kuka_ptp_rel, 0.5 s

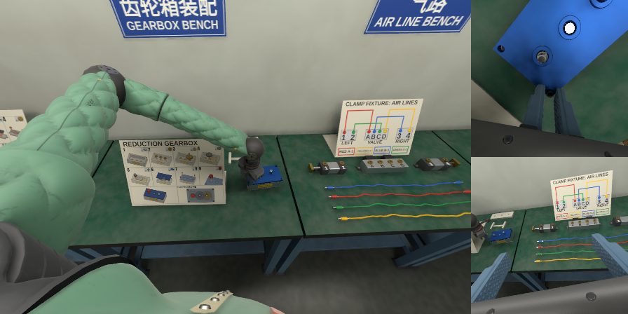R joints -14 47 68 135 -81 92 -10, 420 -583 1372, 77 40 -50, 46 -89 1, 110. L joints 85 36 -118 112 -106 64 47, 634 98 888, 0 0 -100, -56 -83 0, 14. Torso joints 835. Base. Head 16 47. Camera 136 18 1594, 65 19 -73, 28 -96 0

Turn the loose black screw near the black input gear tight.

R: PTP_REL {A1 -0.02, A2 -0.06, A3 0.00, A4 0.04, A5 -0.02, A6 0.00, A7 -0.03}
L: PTP_REL {A1 -5.23, A2 1.95, A3 6.51, A4 0.00, A5 -2.31, A6 4.15, A7 58.46}
